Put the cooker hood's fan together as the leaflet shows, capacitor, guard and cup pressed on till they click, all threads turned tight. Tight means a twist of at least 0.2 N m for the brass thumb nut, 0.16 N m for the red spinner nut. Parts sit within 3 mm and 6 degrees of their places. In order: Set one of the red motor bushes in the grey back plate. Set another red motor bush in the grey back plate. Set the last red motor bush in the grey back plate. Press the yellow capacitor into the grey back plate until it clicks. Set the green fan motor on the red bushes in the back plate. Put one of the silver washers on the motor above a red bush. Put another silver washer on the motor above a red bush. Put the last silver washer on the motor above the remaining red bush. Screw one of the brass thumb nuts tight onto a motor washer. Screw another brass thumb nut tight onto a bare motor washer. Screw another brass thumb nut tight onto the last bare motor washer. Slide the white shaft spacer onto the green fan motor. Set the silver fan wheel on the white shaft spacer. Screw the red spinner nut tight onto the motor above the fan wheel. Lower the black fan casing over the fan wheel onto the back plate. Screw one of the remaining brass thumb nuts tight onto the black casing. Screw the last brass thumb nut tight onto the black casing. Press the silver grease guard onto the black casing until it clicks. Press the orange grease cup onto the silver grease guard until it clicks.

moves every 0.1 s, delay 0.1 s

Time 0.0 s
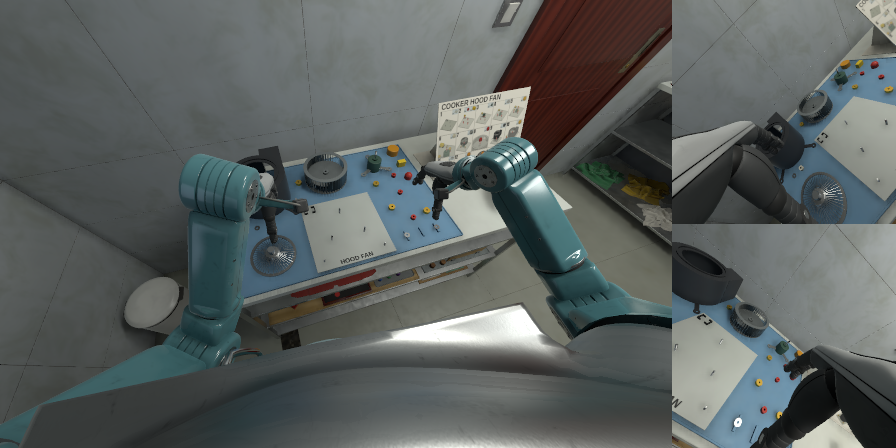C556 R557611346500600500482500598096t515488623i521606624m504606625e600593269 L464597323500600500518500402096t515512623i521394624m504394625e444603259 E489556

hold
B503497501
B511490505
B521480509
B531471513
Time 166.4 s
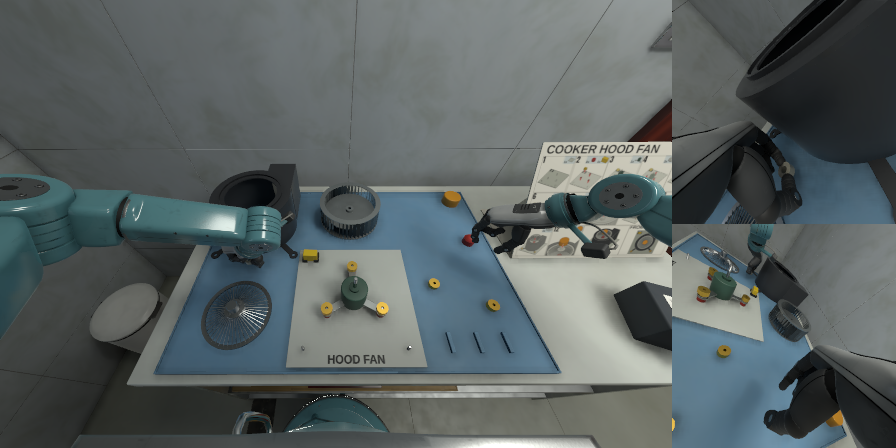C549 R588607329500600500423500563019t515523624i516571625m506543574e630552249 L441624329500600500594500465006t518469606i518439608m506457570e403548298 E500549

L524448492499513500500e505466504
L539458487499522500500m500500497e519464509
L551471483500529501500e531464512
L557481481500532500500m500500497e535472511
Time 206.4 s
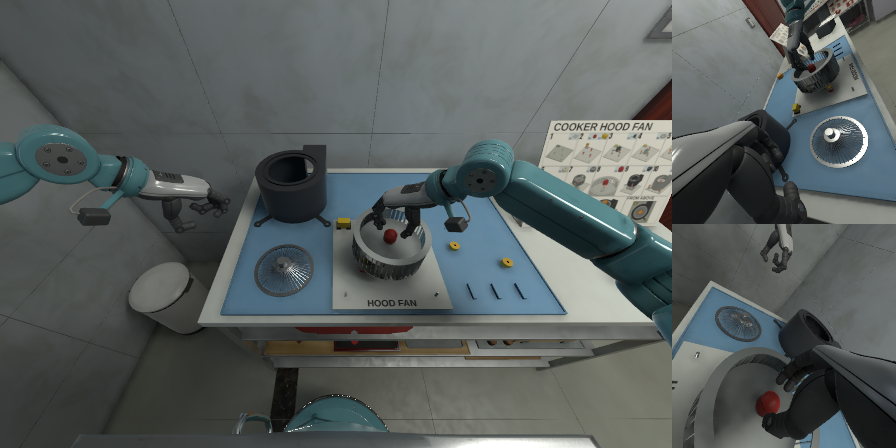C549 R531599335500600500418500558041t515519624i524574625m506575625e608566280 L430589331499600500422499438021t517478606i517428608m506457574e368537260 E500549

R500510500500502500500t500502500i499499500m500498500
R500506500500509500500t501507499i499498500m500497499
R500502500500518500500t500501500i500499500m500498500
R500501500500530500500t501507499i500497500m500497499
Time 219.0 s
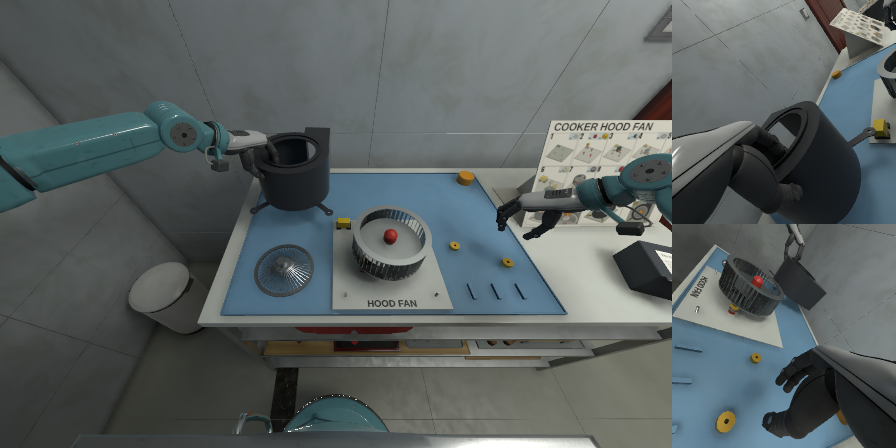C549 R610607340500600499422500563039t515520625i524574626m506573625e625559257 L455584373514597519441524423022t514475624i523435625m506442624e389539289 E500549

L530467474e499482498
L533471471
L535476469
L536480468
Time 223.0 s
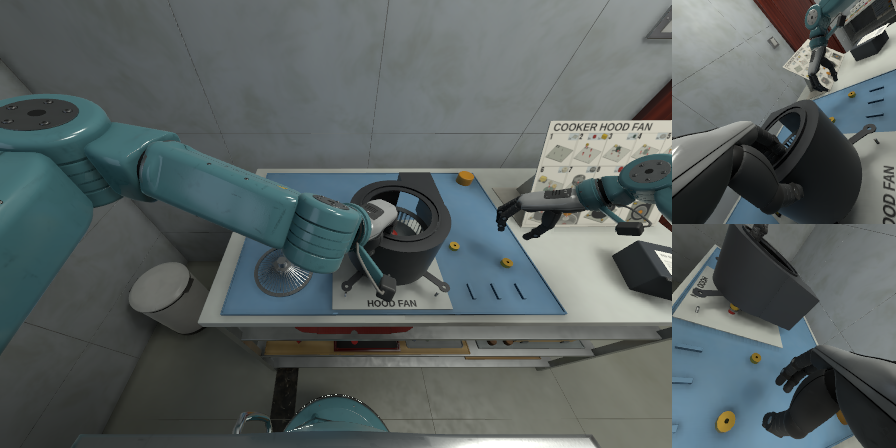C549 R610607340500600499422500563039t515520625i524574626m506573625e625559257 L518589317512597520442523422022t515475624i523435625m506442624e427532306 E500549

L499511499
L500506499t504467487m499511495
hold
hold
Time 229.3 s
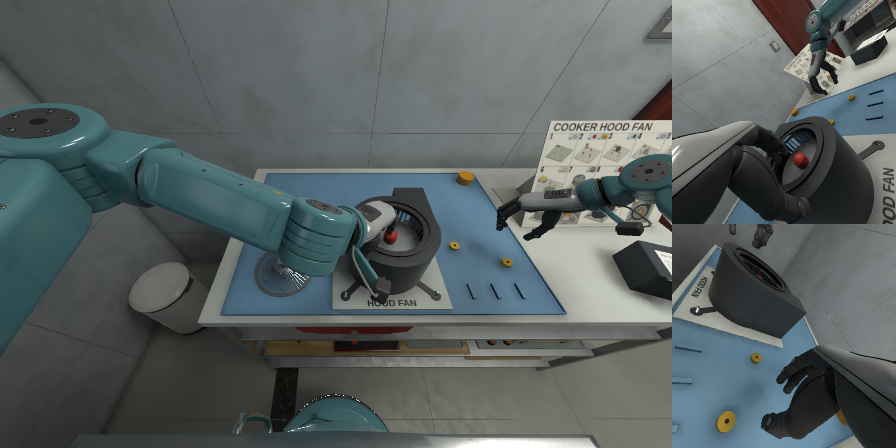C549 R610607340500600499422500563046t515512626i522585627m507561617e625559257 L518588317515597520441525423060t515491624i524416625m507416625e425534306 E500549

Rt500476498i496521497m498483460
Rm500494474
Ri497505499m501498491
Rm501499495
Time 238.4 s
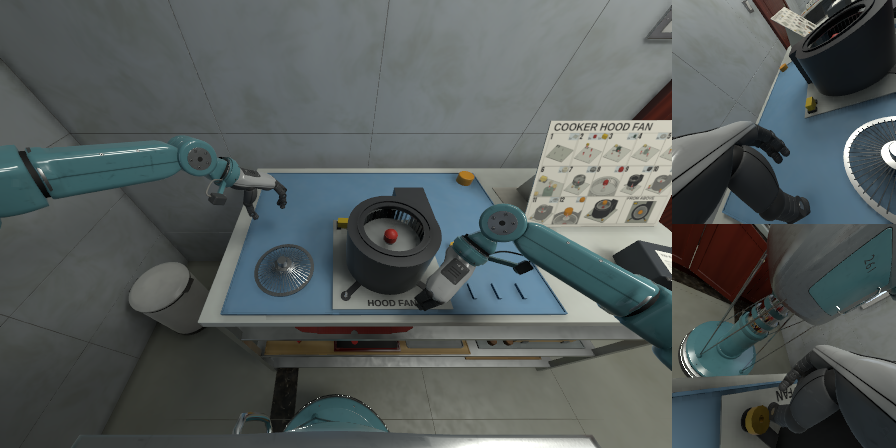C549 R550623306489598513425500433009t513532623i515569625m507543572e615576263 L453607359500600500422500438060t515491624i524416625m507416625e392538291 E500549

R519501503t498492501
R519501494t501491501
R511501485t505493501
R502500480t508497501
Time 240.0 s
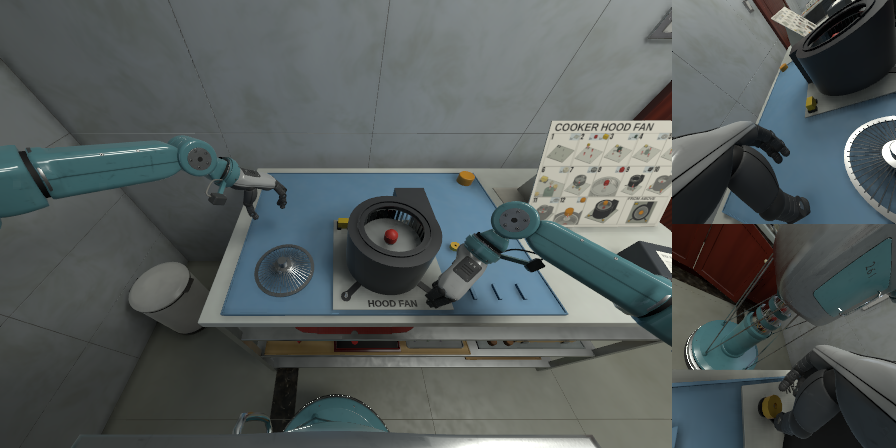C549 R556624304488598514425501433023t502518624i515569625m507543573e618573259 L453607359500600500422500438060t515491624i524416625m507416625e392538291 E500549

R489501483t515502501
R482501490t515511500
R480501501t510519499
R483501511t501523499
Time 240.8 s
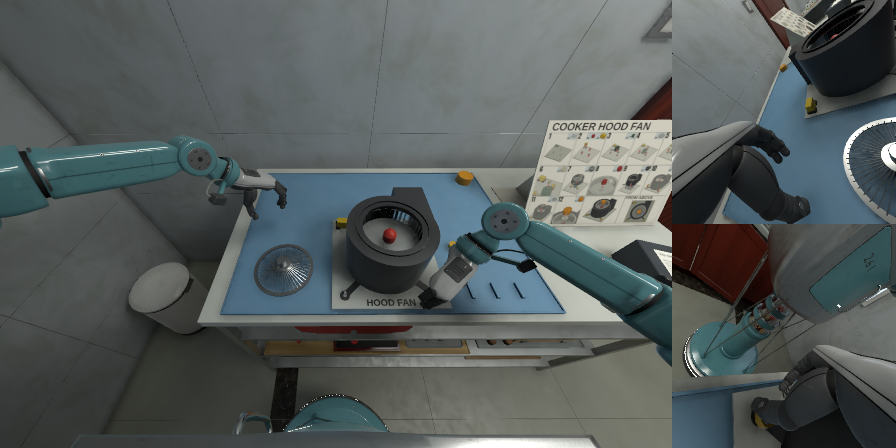C548 R553624306490599512425501434011t536530622i515569625m507543573e615575263 L453607360500600500422500438060t515491624i524416625m507416625e391538292 E500549

R510501499t476506500
R506500492t477500500
R497499488t481496500
R488499487t482496499
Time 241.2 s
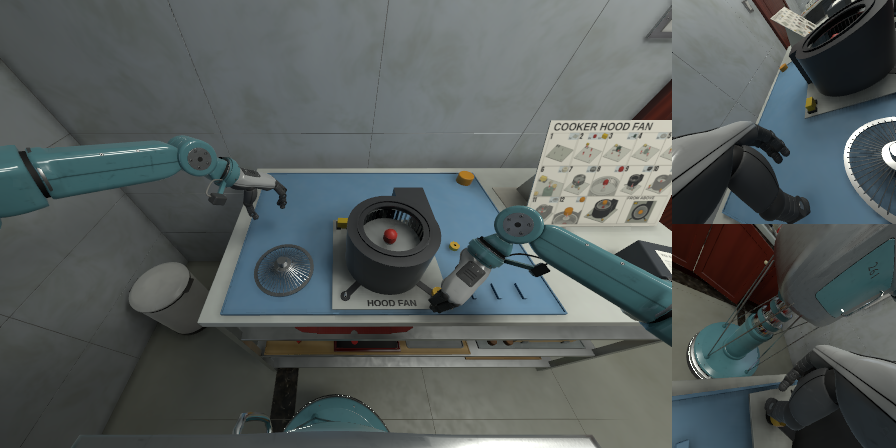C548 R557624302489599513425500434010t518531623i515569625m507543573e619573258 L453607359500600500422500438060t515491624i524416625m507416625e391538291 E500549

R482498493t484497499
R479499501t485498498
R483499512t489495499
R491500517t500494501m500500501
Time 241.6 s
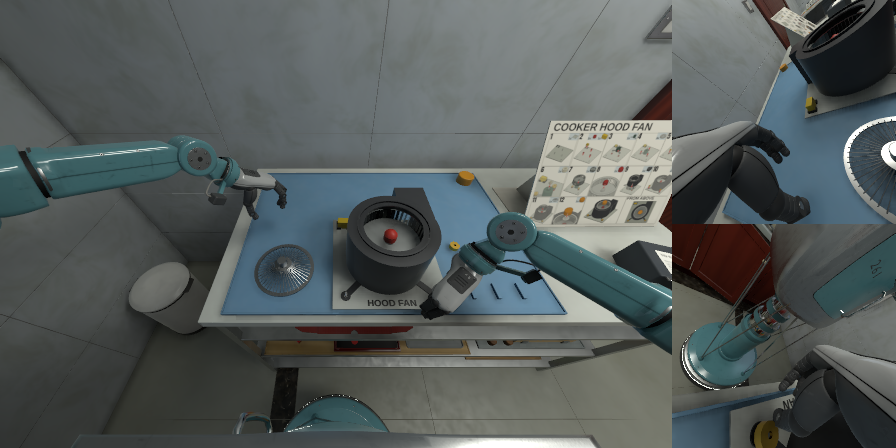C548 R551624300489598513425500434012t504529622i515569625m507543573e618574259 L453607359500600500422500438060t515491624i524416625m507416625e392538291 E500549

R501500518t510496502
R510500514t511498502
R516500506t508499501m500500501
R519500497t505500500
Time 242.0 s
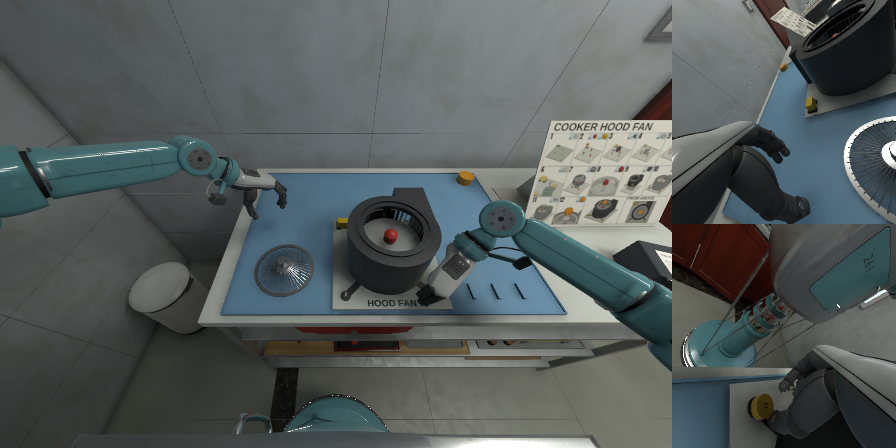C549 R552624307488598513425500433017t512524624i515569625m507543573e614576263 L453607359500600500422500438060t515491624i524416625m507416625e392538291 E500549

R515501488
R509501484t506501500
R513501494t507504500
R518500509t505507500
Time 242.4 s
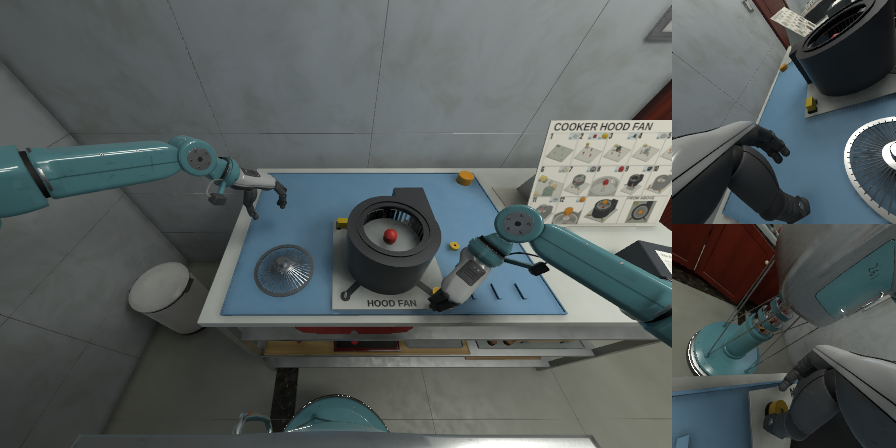C548 R559624304489598513425500433020t516521624i515569625m507543574e619573259 L453607359500600500422500438060t515491624i524416625m507416625e392538291 E500549

R504500522t501504500
R484500525t499501500
R476499512t498499500e486506517
R481500494e498501503
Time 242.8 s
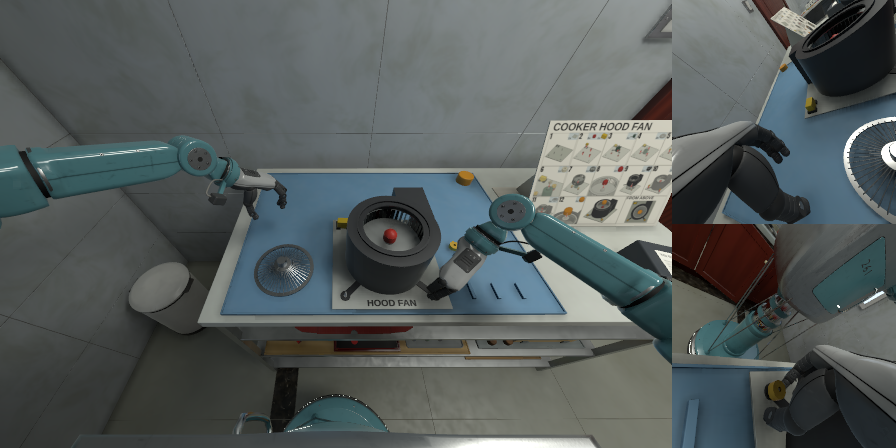C549 R556624311489599513426500433017t516525624i515570625m507543574e614575265 L453607359500600500422500438060t515491624i524416625m507416625e392538291 E500549

R500500478
R517500473
R516500481
Rt504505500
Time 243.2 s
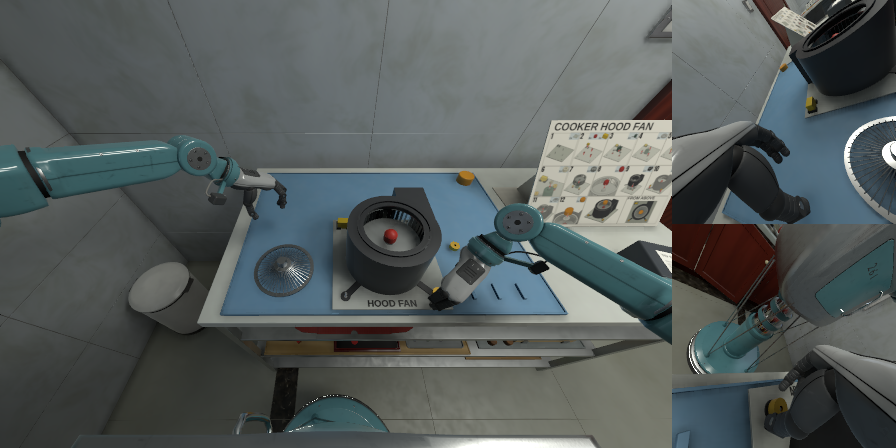C548 R559624303489598513425500433019t514522624i515570625m507543574e619572258 L453606359500600500422500438060t515491624i524416625m507416625e391538291 E500549

R500500499
Rt500501500
R501500501
R508500507
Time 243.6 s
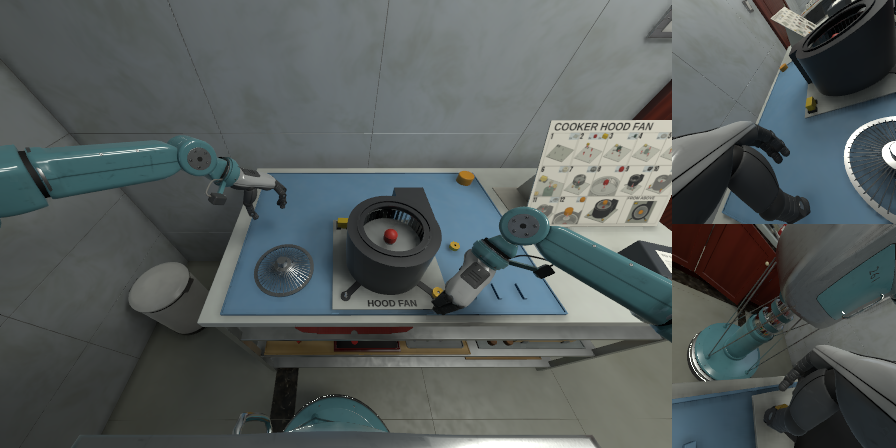C549 R559624302489599513425500433017t515524625i515570625m507543574e620572258 L453607359500600500422500438060t515491624i524416625m507416625e392538291 E500549

R513500515
R500500523
R482500525
R476500513
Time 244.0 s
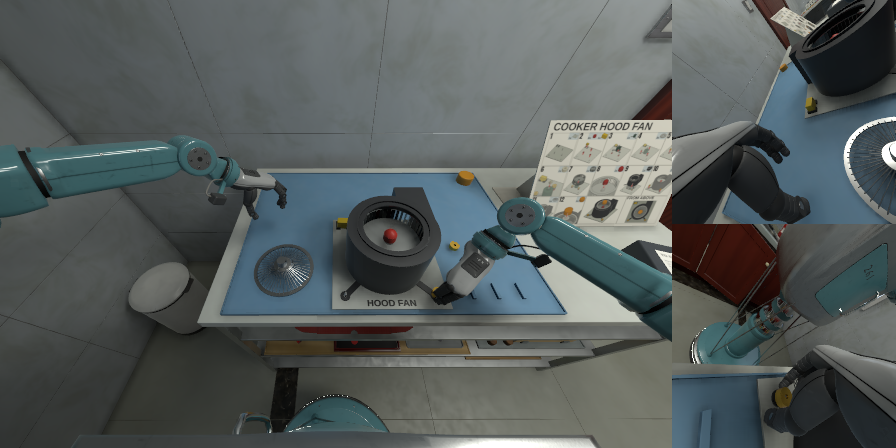C548 R560624309488599512426499433019t515524624i515573626m507543574e618573261 L453606359500600500422500438060t515491624i524416625m507416625e391538292 E500549

R482500494
R500500478
R518500474
R524500488
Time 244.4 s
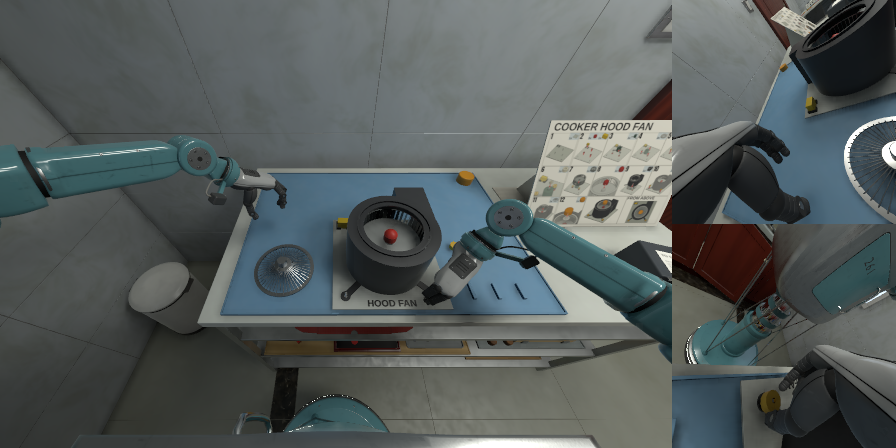C549 R556624306489598514425501433020t511521625i515570625m507543574e616574262 L453607359500600500422500438060t515491624i524416625m507416625e392538291 E500549

R518500506t504504499
R500500522t501502500
R482500525
R476500513
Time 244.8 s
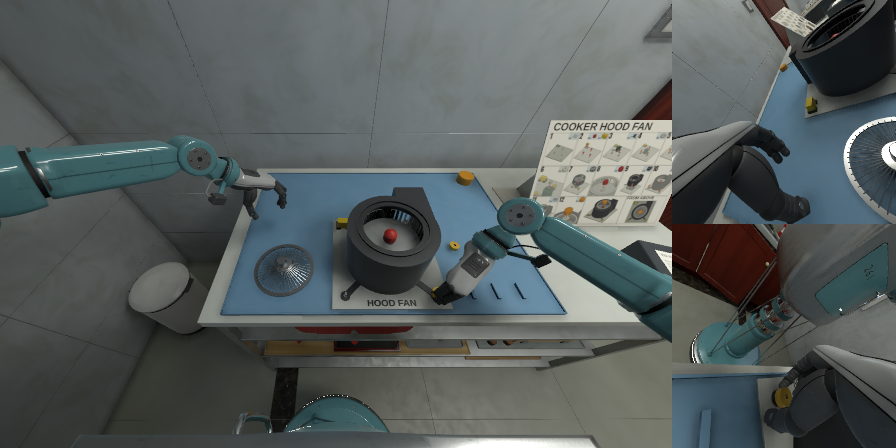C548 R558624310488598513426500433019t515524624i515573626m507543574e615574264 L453607359500600500422500438060t515491624i524416625m507416625e392538291 E500549

R482501494
R500500478
R518500474t500499500
R524500488
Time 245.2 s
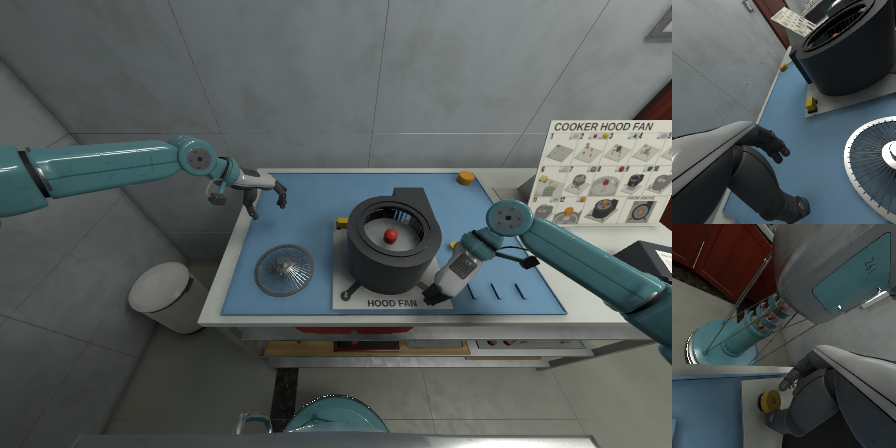C549 R556624306489598514425501433020t511521625i515570625m507543574e616575262 L453607359500600500422500438060t515491624i524416625m507416625e392538291 E500549

R518500506t504504499
R500500522
R482500525t500501500
R476500513
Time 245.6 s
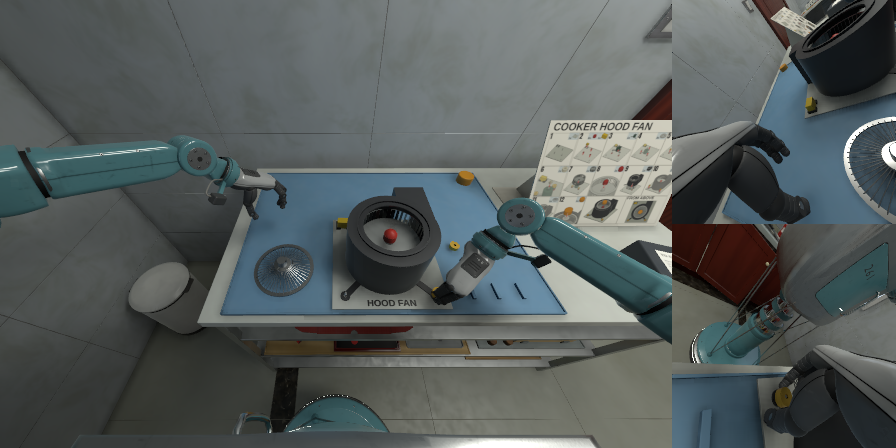C548 R558624310488598513426500433019t515524624i515573626m507543574e615575264 L453607359500600500422500438060t515491624i524416625m507416625e392538291 E500549

R482501494
R500500478e512493486
R518500474
R524500488
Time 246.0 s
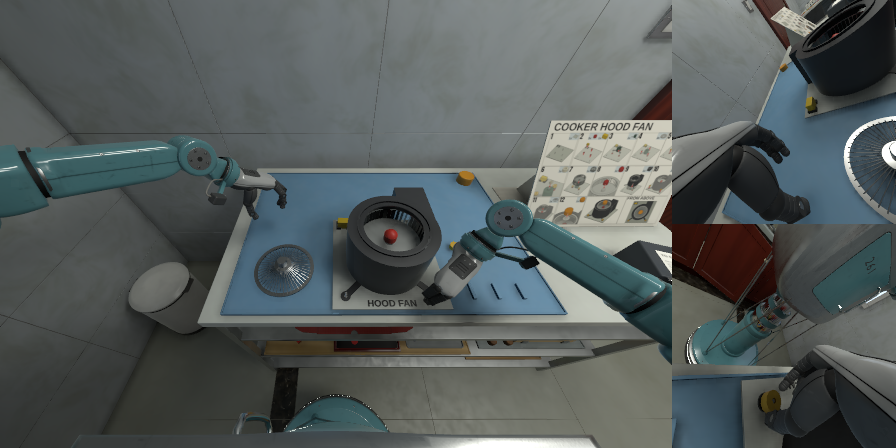C549 R558625305489598513425501433021t512520625i515570625m507543574e618573260 L453607359500600500422500438060t515491624i524416625m507416625e392538291 E500549

R518500506t504504499
R499500522
R482500526
R476500513t499500500
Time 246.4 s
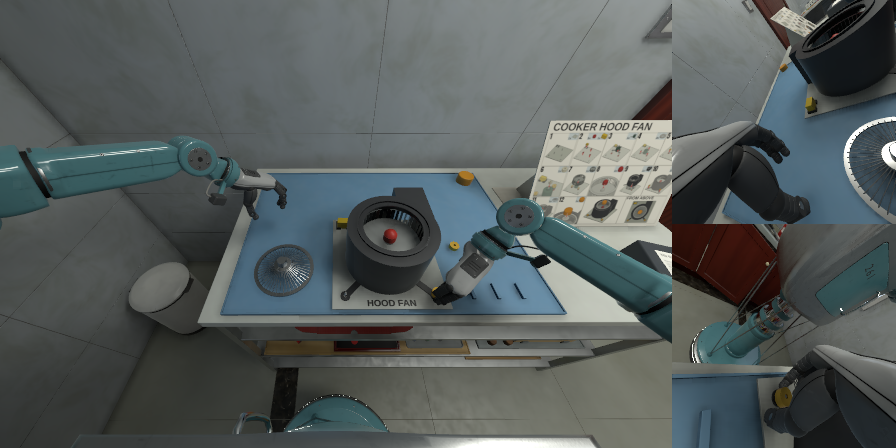C548 R558624311488598513426500433019t516524624i515573626m507543574e615574264 L453607359500600500422500438060t515491624i524416625m507416625e392538292 E500549

R482501493
R500500478
R518499475
R524500488t502501500
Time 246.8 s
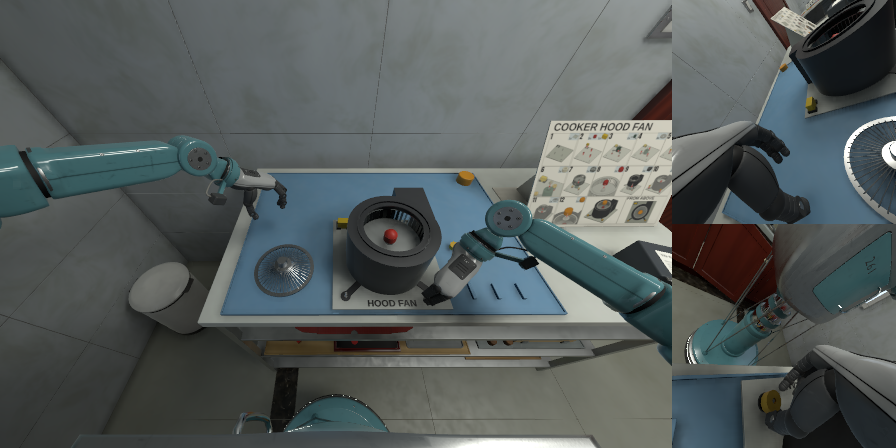C549 R558625305489598513425501433021t511520624i515570625m507543574e618573260 L453607359500600500422500438060t515491624i524416625m507416625e392538291 E500549

R518500506t505504500
R500500522t502502500
R482500525
R476500513
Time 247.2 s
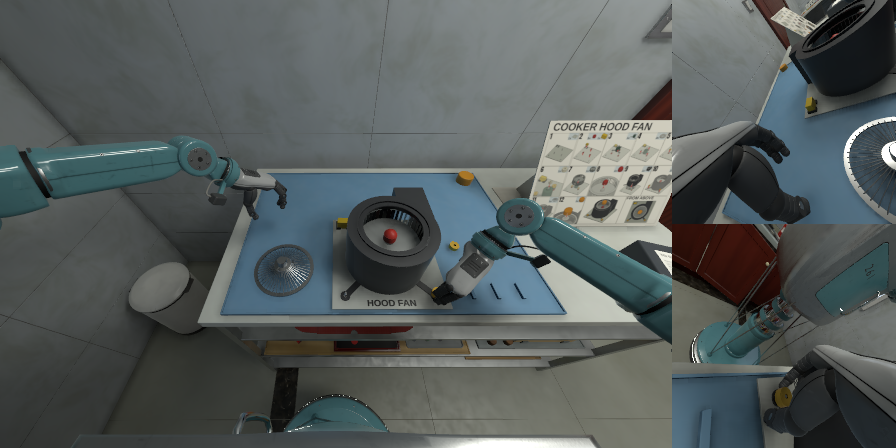C548 R560625309488599512426499433019t516524624i515573626m507543574e617573261 L453607359500600500422500438060t515491624i524416625m507416625e392538292 E500549

R482501494
R500500478
R518500474
R524500488
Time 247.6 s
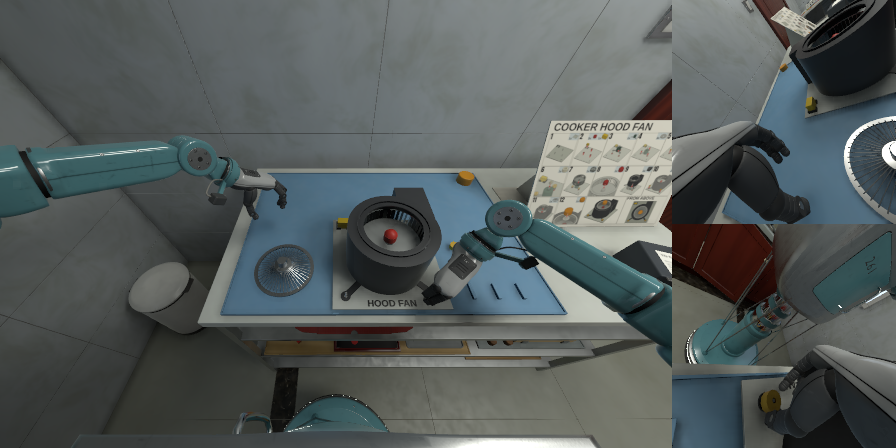C549 R558625305489598514425501434021t512520625i515570625m507543574e618574259 L453607359500600500422500438060t515491624i524416625m507416625e392538291 E500549

R518500505
R500500522
R482500526
R476499513
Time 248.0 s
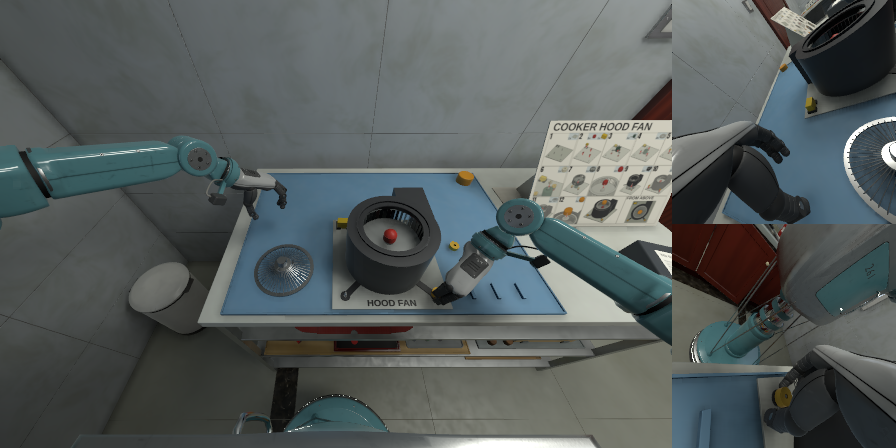C548 R560625309488599512426499433019t515524624i515573626m507543574e617574261 L453607359500600500422500438060t515491624i524416625m507416625e392538292 E500549

R482500493
R501500478e513493486
R517500474500498500500
R515501486499489500500
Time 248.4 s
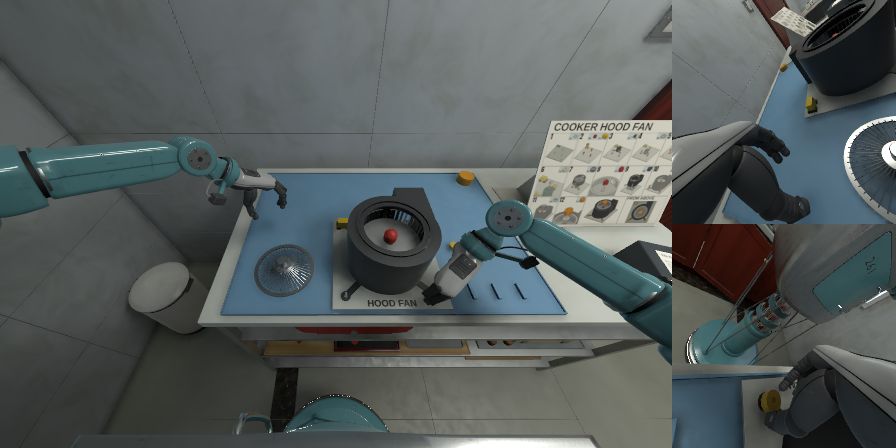C549 R557624305489598513426501433022t512520625i515570625m507543574e618573260 L453607359500600500422500438060t515491624i524416625m507416625e392538291 E500549

R504501501499479500500
R499500512500474500500
R498500513500475500500t499500500i500498500
R499500507500484500500i500496500
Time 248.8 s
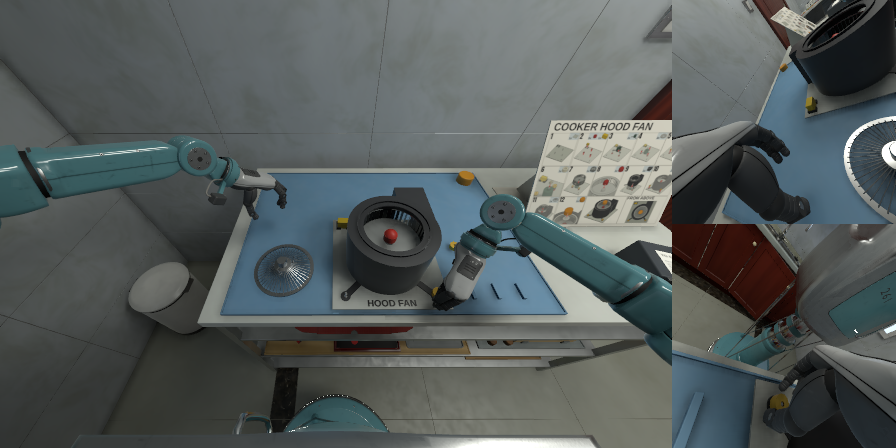C549 R558625306485598509449500414018t516524624i515569625m507543574e614575265 L453607359500600500422500438060t515491624i524416625m507416625e392538291 E500549

R500500502i500496500
Ri500495500
Ri500495500
Rt500503499i500498499
Rt501513497i502489496m500500498
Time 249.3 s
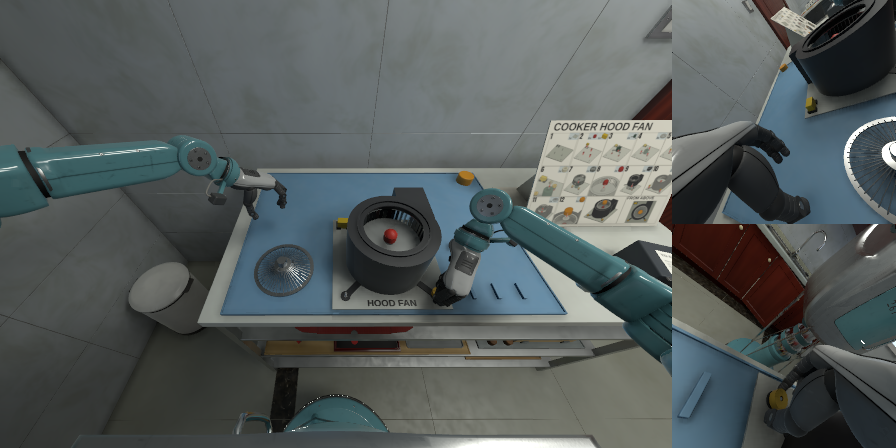C548 R558625307485599507457500410015t515524624i515565626m507543574e611575270 L453607359500600500422500438060t515491624i524416625m507416625e392538291 E500549

Rt502523493i504478492m500500497
Rt503528489i505471487m500500497
Rt503526490m500500497
Rt502526490i504471487m500500497
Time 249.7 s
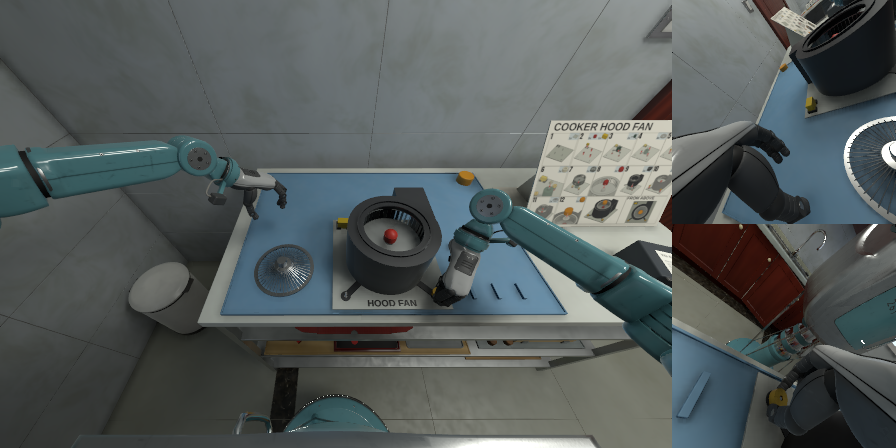C549 R558625307485599508457500410008t516530623i517563625m507543571e611575270 L453607359500600500422500438060t515491624i524416625m507416625e392538291 E500549

Ri504471487m500500497
Rm500500497
Rt502526490m500500497
hold
Rm500500497
hold
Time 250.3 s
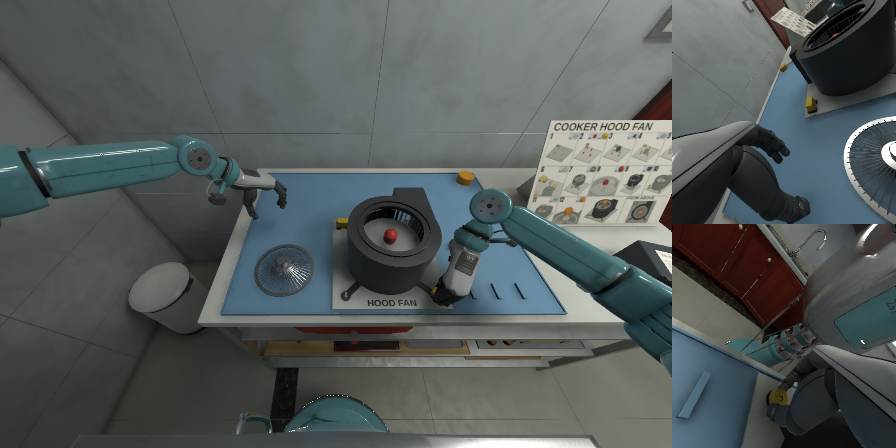C548 R558625307485599508457500410008t516530623i515563625m507544566e611575270 L453607359500600500422500438060t515491624i524416625m507416625e392538291 E500549

R500500501500501500500
R500500500500507500500m500501499
R500500500500515500500
R500500500500518500500
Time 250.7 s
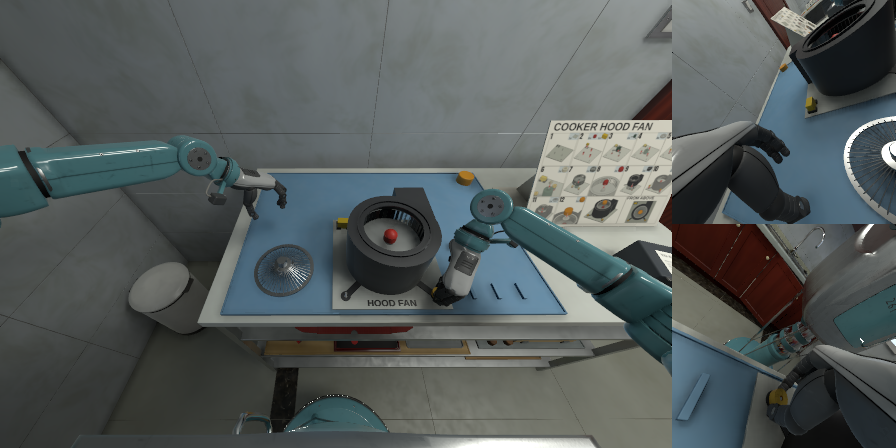C549 R558625307485599509451500413008t515530623i515563625m507544563e612575267 L453607359500600500422500438060t515491624i524416625m507416625e392538291 E500549

R499499500500519500500
R499499500500519500500
R499500501500519501500t507527489
R499499501500519501500
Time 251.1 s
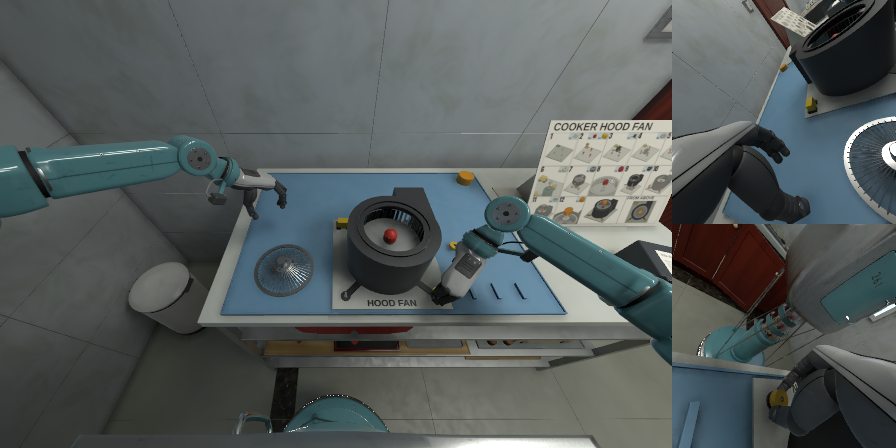C548 R558625307488599511431500427008t512530623i516562624m507545563e615575263 L453607359500600500422500438060t515491624i524416625m507416625e392538291 E500549

R499499501501518500500
R499499501501514500500
R499499501500510500500t509527490
R499499502500507500500
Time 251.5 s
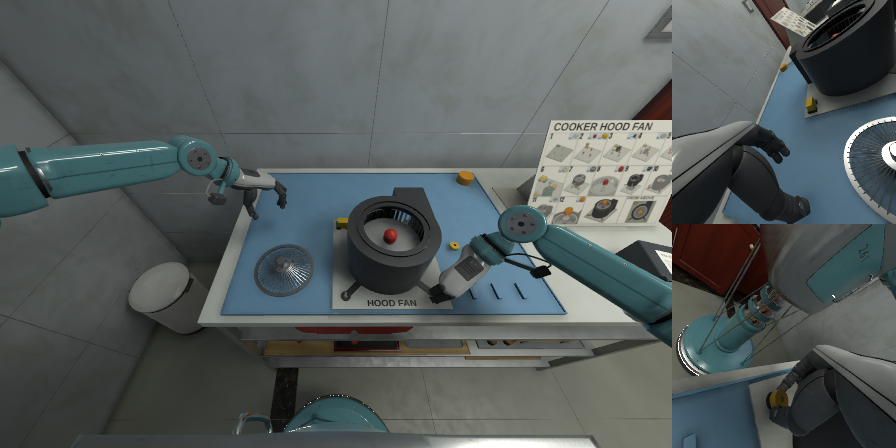C548 R558625307491599514415500447008t511530623i516562624m507545563e619573257 L453607359500600500422500438060t515491624i524416625m507416625e392538291 E500549

R500499502501507500500t510528489i504473488
R500499501501507500500
R500500501500507500500
R500500501500507500500t511528489
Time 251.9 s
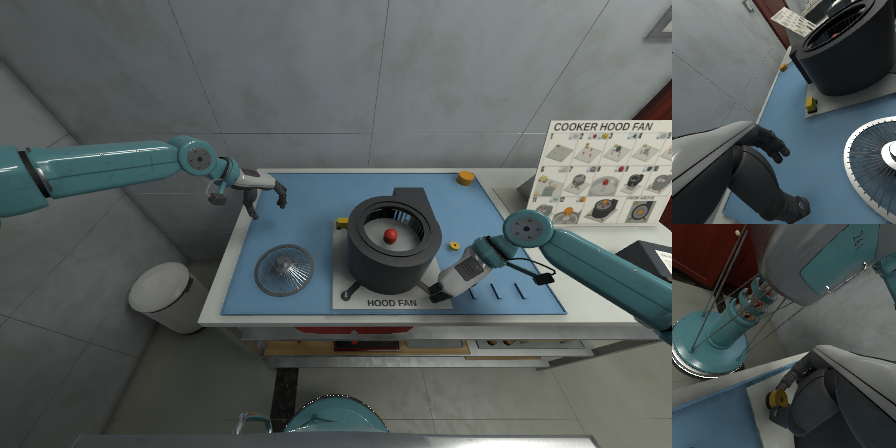C548 R558625307493599515411500455008t511530623i519561625m507545563e620573256 L453607359500600500422500438060t515491624i524416625m507416625e392538291 E500549

R500500501501507500500
R500500501501506500500
R500500501500506500500t512529488
R500500501500507500500
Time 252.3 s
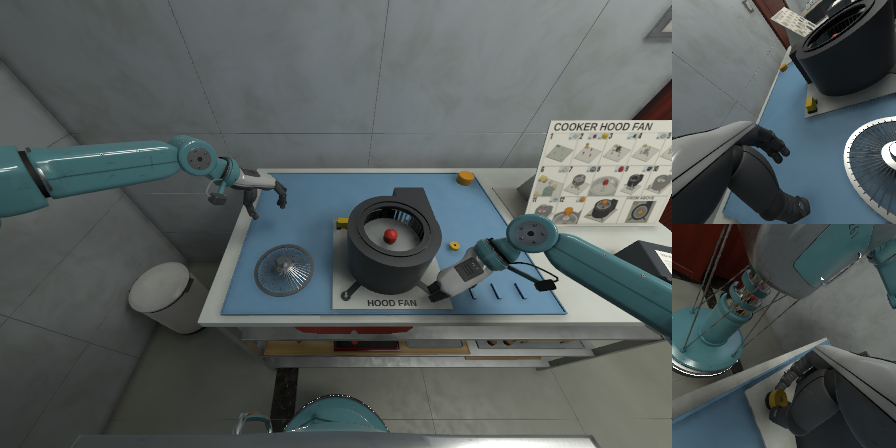C548 R558625307494599516407500464008t511530623i519561625m507545563e621572254 L453607359500600500422500438060t515491624i524416625m507416625e392538291 E500549

R500500500500508500500t513529488
R500500500500512500500
R500500500500515500500t514529488
R500500500501513500500
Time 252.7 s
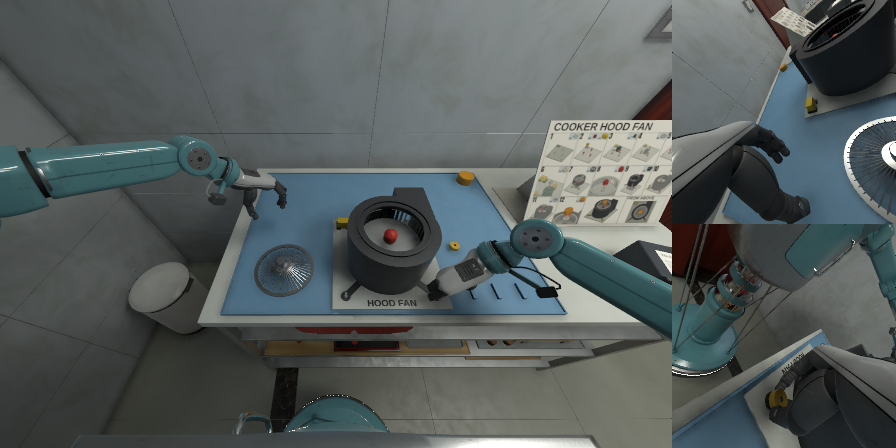C549 R558625307496599516403500478008t513530623i519561625m507545563e623570250 L453607359500600500422500438060t515491624i524416625m507416625e392538291 E500549

R500500499501509500500
R500500499500507500500
R500500499499507500500
R500500499500507500500e503494497
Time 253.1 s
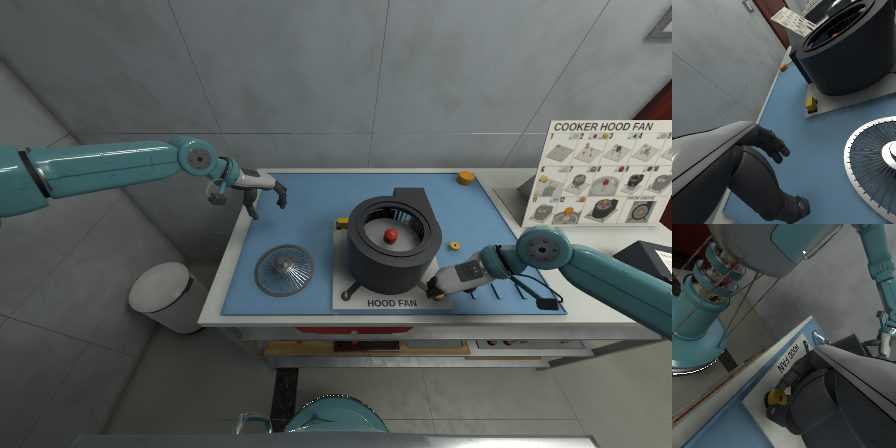C549 R558625307498598517401500490009t515529624i519562625m507545563e624569248 L453607359500600500422500438060t515491624i524416625m507416625e392538291 E500549

R500500499500507500500t511529488
R500500499500511500500
R500501499500516500500
R500500499500514500500
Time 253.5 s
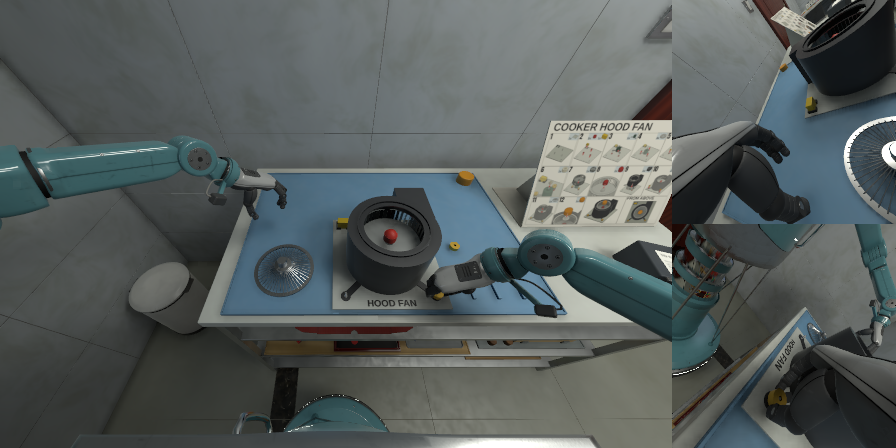C549 R558625308500598517400500502009t516529624i519562625m507545563e626567247 L453607359500600500422500438060t515491624i524416625m507416625e392538291 E500549

R500500499499509500500
R500500499499507500500
R500500500500499500500t512529487
hold
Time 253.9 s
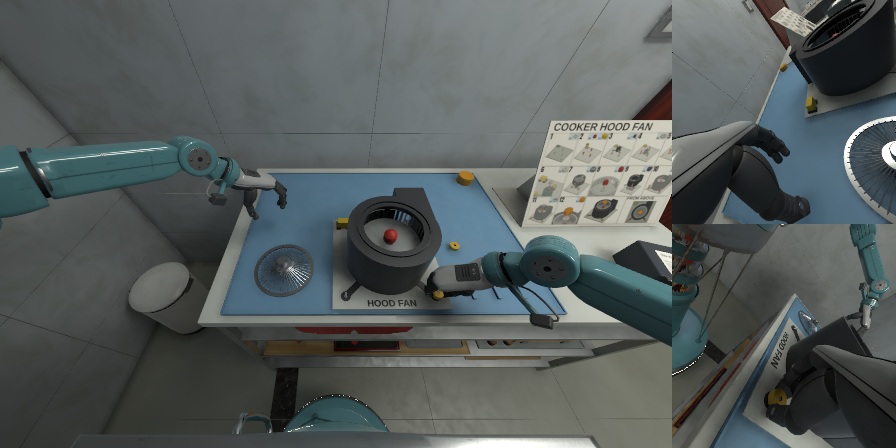C549 R558625308503599517402500517009t516529624i519562625m507545563e626566245 L453607359500600500422500438060t515491624i524416625m507416625e392538291 E500549

hold
hold
hold
R500500499500504500500
R500500499500508500500
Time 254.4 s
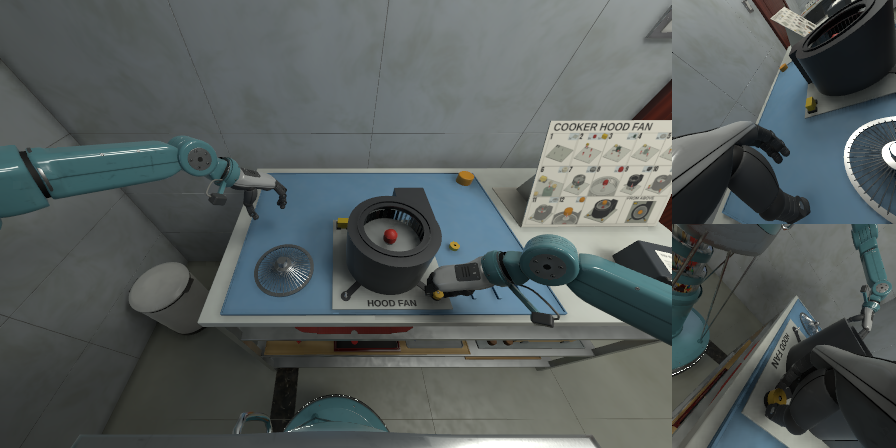C549 R558625308502599517401500514009t517529623i519562625m507545563e626566246 L453607359500600500422500438060t515491624i524416625m507416625e392538291 E500549

R500500499500509500500
R500500500500509500500
R500500500500506500500
hold
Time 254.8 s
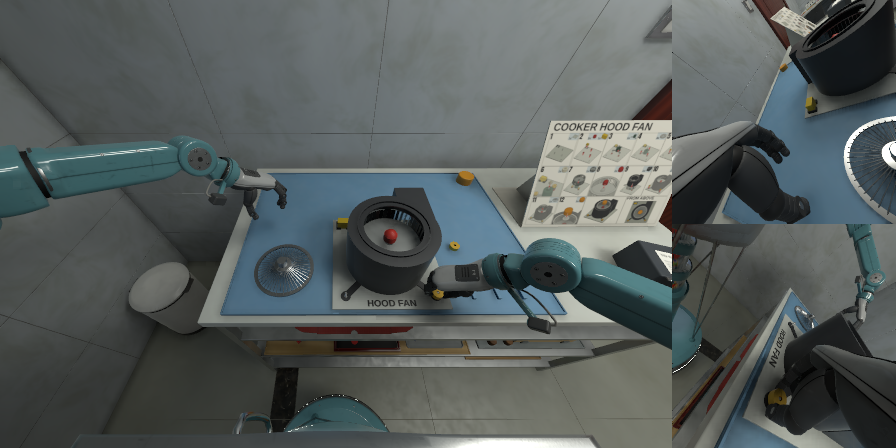C549 R558625308504599517403500525009t517529623i519562625m507545563e627565244 L453607359500600500422500438060t515491624i524416625m507416625e392538291 E500549

Rt512530487i502473487
hold
Rt510523492i502478491
Rt502508498i502493498
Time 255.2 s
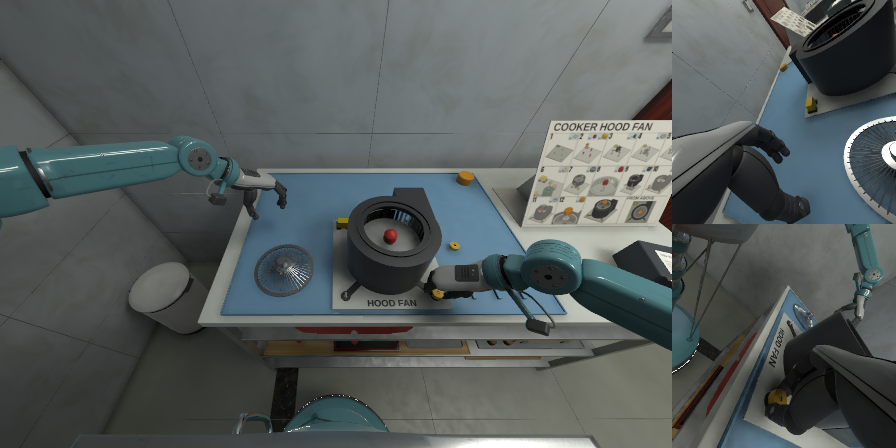C549 R558625308504599516403500526009t518529624i515562624m507545563e627565244 L453607359500600500422500438060t515491624i524416625m507416625e392538291 E500549

R500499500t498500500i502500500
R500499499t498499500i500501500
R500498500t499499500i501501500
Rt500498500i501502500
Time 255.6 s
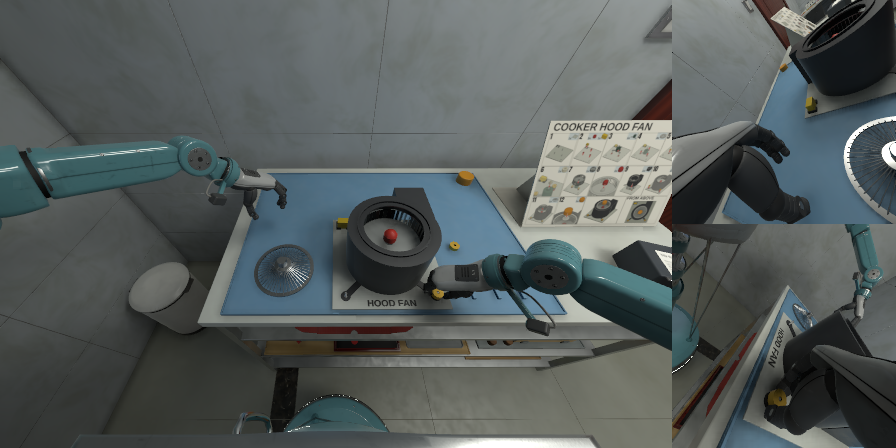C549 R558625308504599516404500526012t517527624i518564625m507545563e627565244 L453607359500600500422500438060t515491624i524416625m507416625e392538291 E500549

R500498500t500495500i500504500m500500502
R500498500t499496500i498506500m500499506
R500497500i497504500m500498507
R500495500i497502500m499499507
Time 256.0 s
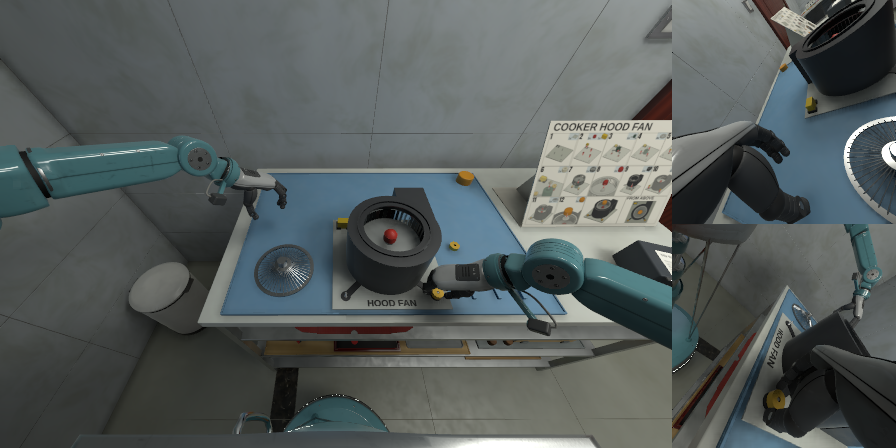C549 R558624308504599517404500527018t517523624i519568625m507544566e627565244 L453607359500600500422500438060t515491624i524416625m507416625e392538291 E500549

R501493500t499500500i498501500m499500505
R500488500
R500482500m500501502
R500468500
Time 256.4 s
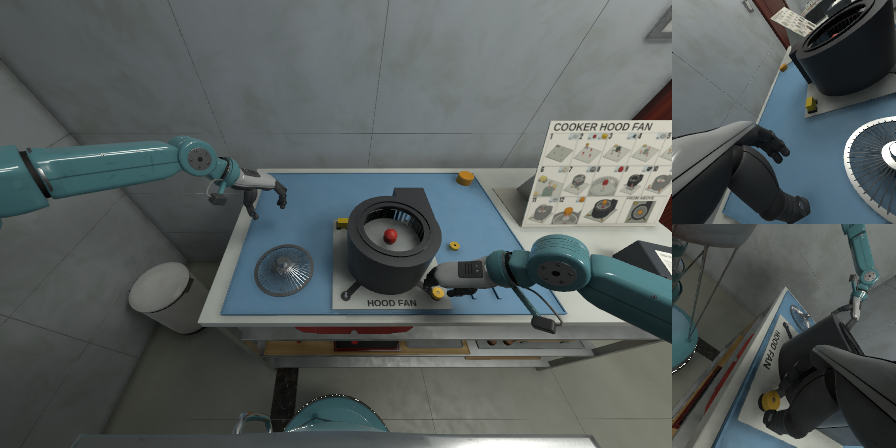C549 R558619308504599517404500527019t516522624i516571625m506543573e628562244 L453607359500600500422500438060t515491624i524416625m507416625e392538291 E500549

R500454501500501500500t500499500i500501500
R503445504500502500500
R507446510499505500500
R518467527496513501500
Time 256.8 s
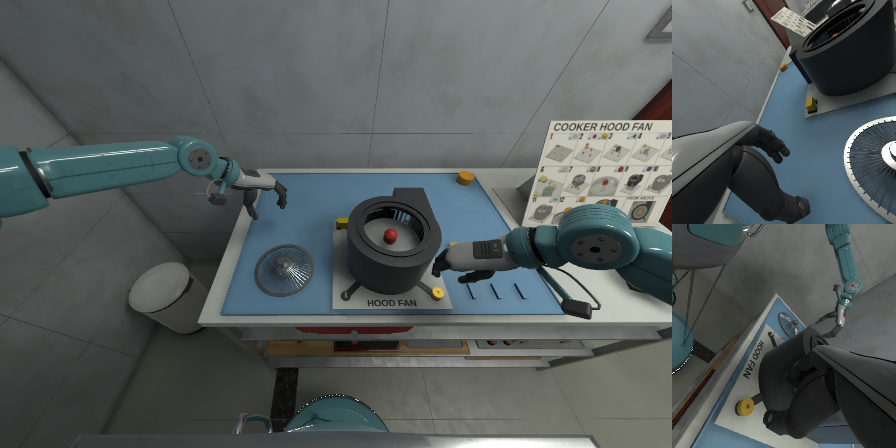C548 R558602308505598517404500528021t516522624i516571625m506544574e630556245 L453607359500600500422500438060t515491624i524416625m507416625e392538291 E500549

R528493545494521503500
R533514552494524504500
R533526550494524503500
R531535545495522503500
